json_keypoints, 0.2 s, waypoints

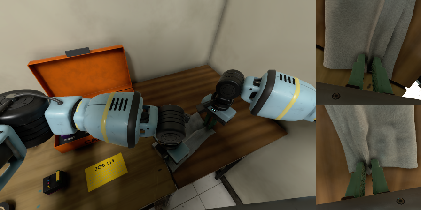R 492 -246 819, -3 6 -100, 85 53 0, 12. L 385 -68 818, 5 -6 -100, -84 -55 -1, 14. Base. Head -6 49. Camera 192 -8 1306, 66 -7 -75, -10 -100 0
{"right": {"points": [495.8, -252.7, 938.3, 478.1, -254.2, 818.5, 505.7, -237.1, 818.7]}, "left": {"points": [379.5, -61.3, 938.1, 370.7, -77.4, 818.3, 399.1, -59.0, 818.5]}, "base": [0.0, 0.0, 0.000], "head": [-0.099, 0.850]}

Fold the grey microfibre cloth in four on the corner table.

{"right": {"points": [493.5, -254.5, 938.3, 473.4, -257.5, 818.5, 506.0, -237.3, 818.7]}, "left": {"points": [377.5, -62.3, 938.0, 365.9, -80.7, 818.4, 399.5, -59.3, 818.4]}, "base": [-0.1, -0.1, 0.000], "head": [-0.107, 0.848]}
